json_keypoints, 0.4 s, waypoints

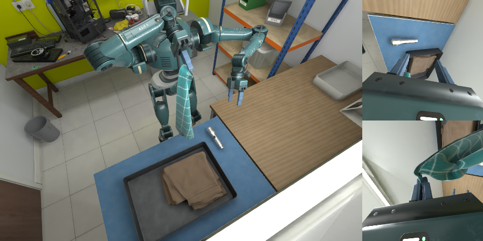R 411 -64 581, 84 0 -54, -54 0 -84, 3. L 471 180 296, 49 -27 -83, 86 0 50, 66. Base. Camera 882 -310 1021, -50 21 -84, 44 90 -4
{"right": {"points": [310.1, -64.0, 645.2, 417.6, -64.4, 590.5, 405.2, -64.3, 571.1]}, "left": {"points": [412.5, 211.4, 395.8, 508.1, 179.4, 317.7, 433.5, 179.7, 274.1]}, "base": [0.0, 0.0, 0.000]}

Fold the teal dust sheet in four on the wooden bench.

{"right": {"points": [310.5, -63.9, 645.0, 417.8, -64.3, 590.0, 406.0, -64.3, 571.4]}, "left": {"points": [413.0, 211.4, 395.5, 508.5, 179.4, 317.4, 433.9, 179.7, 273.8]}, "base": [-22.6, 68.4, 0.000]}
